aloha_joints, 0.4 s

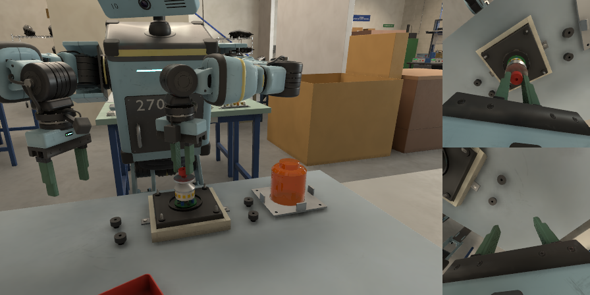R joints 126 47 -109 104 99 -81 0, 488 -248 144, 0 0 -100, 81 -59 0, 70. L joints 108 13 -87 93 -92 93 -143, 458 -2 134, 0 0 -100, 68 73 0, 24. Torso joints 460. Base. Camera 1122 -93 404, -91 26 -31, 27 96 -1
[1.880, 0.220, -1.515, 1.622, -1.603, 1.621, -2.487, 0.22, 2.197, 0.823, -1.900, 1.811, 1.727, -1.410, 0.005, 0.64, 0.460, 0.000, 0.000, 0.000]

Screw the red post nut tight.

[1.881, 0.220, -1.516, 1.622, -1.603, 1.619, -2.742, 0.00, 2.197, 0.823, -1.900, 1.811, 1.727, -1.410, 0.005, 0.64, 0.460, 0.000, 0.000, 0.000]
